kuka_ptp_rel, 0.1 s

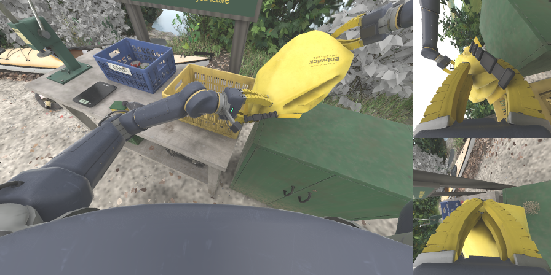R joints 81 62 -58 77 -104 75 -145, 749 -483 1223, 66 41 -64, -41 -52 -75, 0. L joints 57 19 -65 126 -146 55 -80, 452 -181 1130, 18 -94 -29, -13 26 -96, 44. Camera 91 2 1473, 56 2 -83, 3 -100 0

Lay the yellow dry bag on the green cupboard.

R: PTP_REL {A1 -2.09, A2 2.35, A3 0.36, A4 1.37, A5 0.91, A6 -1.66, A7 -0.56}
L: PTP_REL {A1 -2.43, A2 -1.26, A3 -1.32, A4 -1.25, A5 -1.59, A6 -2.23, A7 -0.83}
L: GRIP(35.7)
